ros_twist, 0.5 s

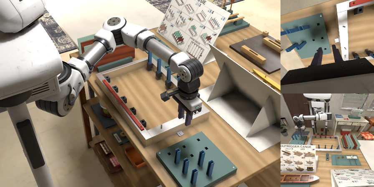R 643 -185 154, 0 1 -100, 0 100 1, 32. Base. Camera 87 -824 992, 38 66 -65, 86 -50 0

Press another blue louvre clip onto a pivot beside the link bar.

twist: {linear: {x: -0.136, y: -0.134, z: -0.088}, angular: {x: -0.01, y: 0.00, z: 0.00}}
gripper: {position: 0.036}
cmd_vel: {linear: {x: 0.000, y: 0.000}, angular: {z: 0.000}}
